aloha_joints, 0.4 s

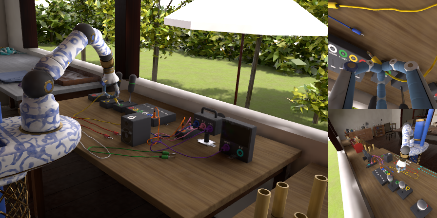R joints -23 55 16 67 -27 57 -41, 606 287 866, 16 -8 -98, 6 100 -7, 2, tips 0 -9 130, 9 1 133, -8 1 133. Torso joints 514. Base. Camera -415 -1159 1376, 67 68 -31, 72 -69 5
[-0.395, 0.953, 0.286, 1.161, -0.466, 0.997, -0.718, 0.01, 0.000, -0.009, 0.130, 0.009, 0.001, 0.133, -0.008, 0.001, 0.133, 0.514, 0.000, 0.000, 0.000]

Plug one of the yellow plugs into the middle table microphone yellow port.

[-0.193, 0.950, 0.499, 1.267, -0.263, 0.613, -0.763, 0.00, 0.000, -0.005, 0.128, -0.005, -0.003, 0.124, 0.005, -0.003, 0.124, 0.514, 0.000, 0.000, 0.000]
